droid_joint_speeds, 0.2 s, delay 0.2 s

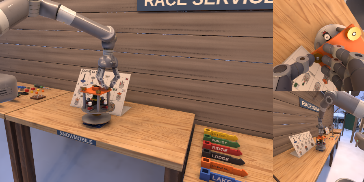R joints -23 59 -66 92 35 80 145, 622 -192 237, 0 0 -100, -71 70 0, 16, tips 0 -21 176, 30 18 178, 0 18 178, -30 18 178. Torso joints 874. Base. Camera -290 -714 496, 90 34 -27, 36 -93 5

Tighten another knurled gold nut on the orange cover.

[-0.08, 0.07, -0.23, 0.01, 0.01, 0.25, -0.18, 0.92, 0.000, 0.000, 0.000, 0.000, 0.000, 0.000, 0.000, 0.000, 0.000, 0.000, 0.000, 0.000, -0.004, 0.000, 0.000, 0.00]
